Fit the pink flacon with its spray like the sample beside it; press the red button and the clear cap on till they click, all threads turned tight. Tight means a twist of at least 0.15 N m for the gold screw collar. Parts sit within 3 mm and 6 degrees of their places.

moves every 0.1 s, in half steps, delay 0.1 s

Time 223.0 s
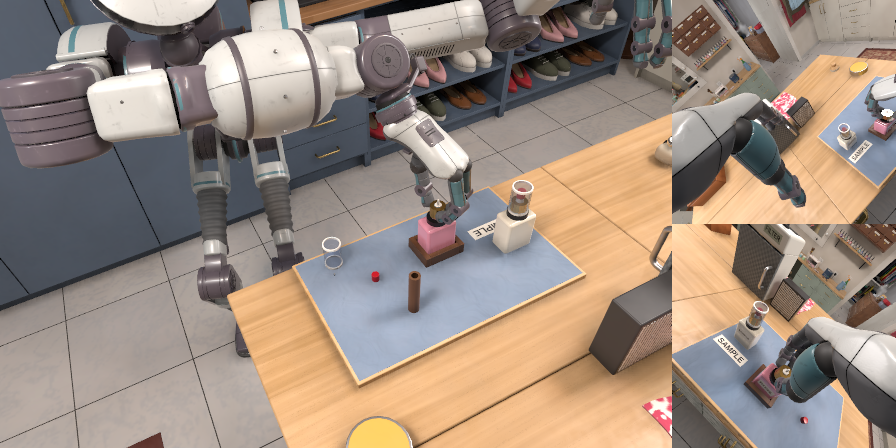C545 R529652411500600501560501420017t521540652i534577654m509579654e401586394 L597594435500600499488501599119t521514652i530370654m506370654e584627530

R502498501498590503500
R502498501498590503500
R502500501498570503500
R502500501498536503500
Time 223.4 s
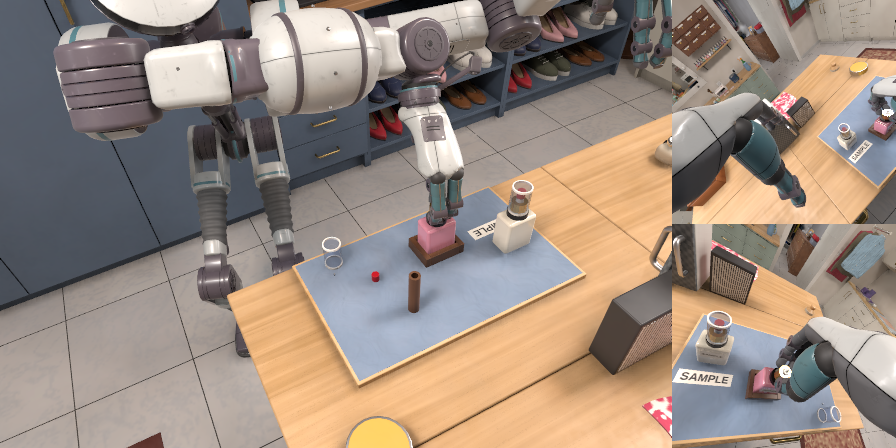C545 R529652411501600501500501400017t521540653i533577654m509578654e417582404 L597594435500600499488501599119t521514652i530370654m506370654e584627530

hold
Rt501508498i500497499m500494498
hold
hold
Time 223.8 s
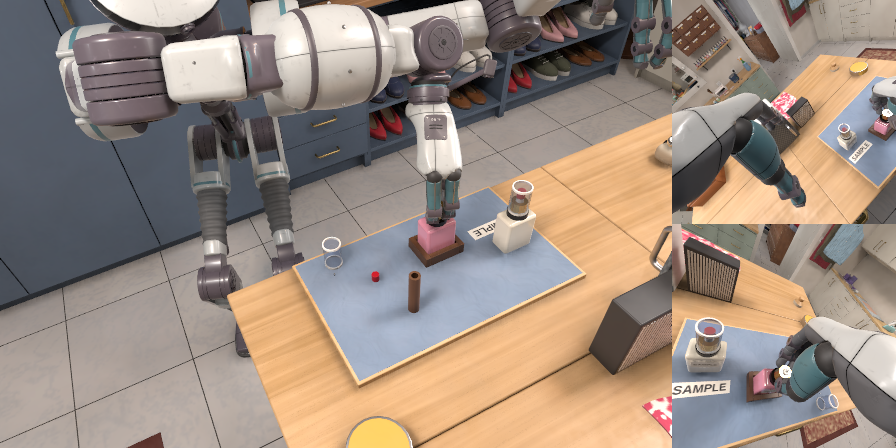C545 R529652411500600501491501400018t521540653i534577654m509579655e422581407 L597594435500600499488501599119t521514652i530370654m506370654e584627530

R500500500500504500500t501506498i499497499m500496498
R500500500500506500500t500502500i500499500m500498500
Rt500499500i500501500m500501500
R499500502500498500500
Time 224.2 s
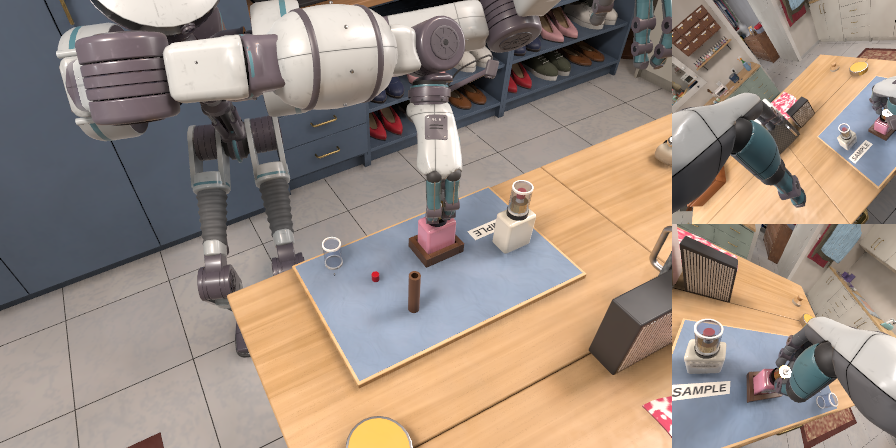C545 R530652411500600501489501401019t521539653i534578654m509579655e423582407 L597594435500600499488501599119t521514652i530370654m506370654e584627530

R499500502500490500500t500499500i500501500
R498500499500478500500i500501500m500501500
R498500499500450500500t500497500i500503500m500503500
R497500500501422498500i499503500
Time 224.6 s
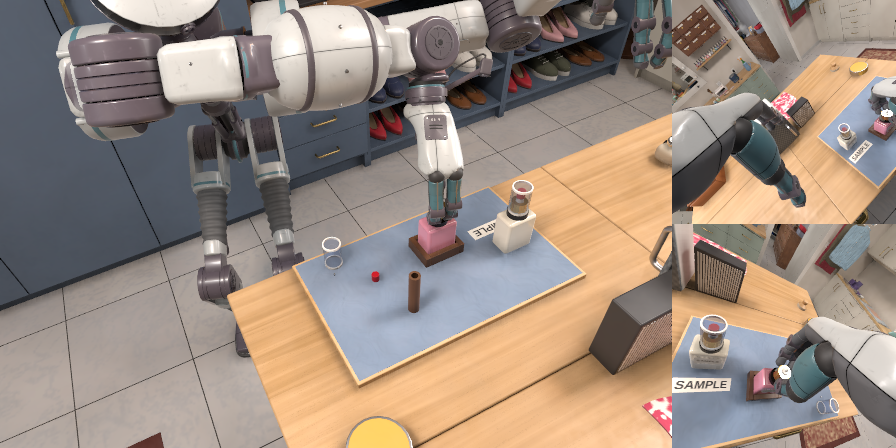C545 R530652411499600500501501400022t521538653i534580654m509580655e421581406 L597594435500600499488501599119t521514652i530370654m506370654e584627530

R496498499501408498500
R496498499501404498500t500498500
R498500499502404497500t500498500
R498502499502404497500
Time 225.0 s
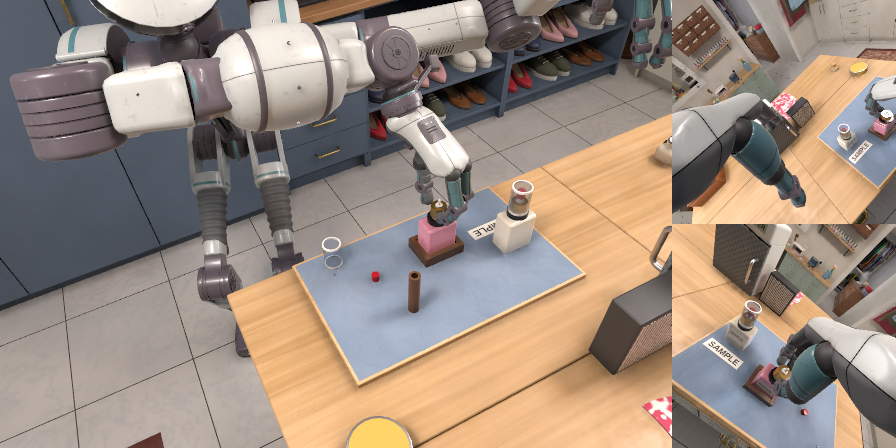C545 R529652412499600500562501422027t521535653i534582654m509583655e405585396 L597594435500600499489501599119t521514652i530370654m506370654e584627530

R498500499504410498500e434544461
R500500497503416500500e453528476
R500498497501436498500
R501500498502462497500
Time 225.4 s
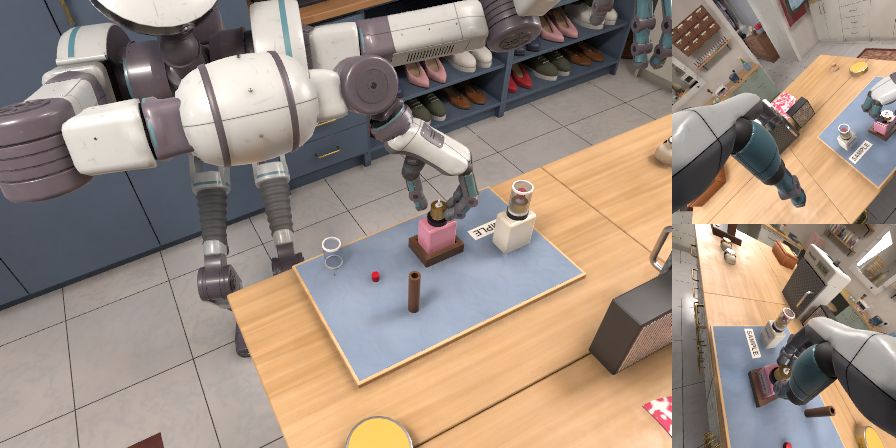C545 R529652411499600499596501473029t521534653i534582654m509583655e393593388 L597594435500600499488501599119t521514652i530370654m506370654e584627530

R500502500504480498500
R501500498503484500500
R500500500500484500500
R500500500500486500500
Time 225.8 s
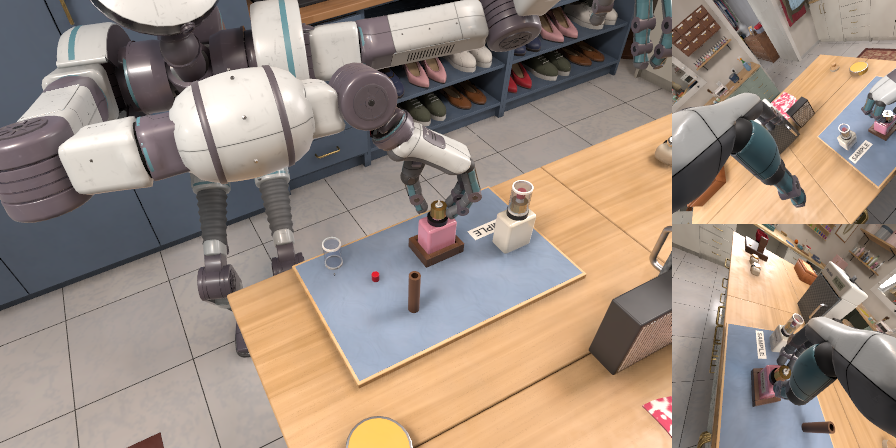C545 R529652411500600500599500490029t521534653i534582654m509583655e391599386 L597594435500600499488501599119t521514652i530370654m506370654e584627530

R500500500500486500500
R500500500500484500500
R500500500500484500500
R500500500502486501500
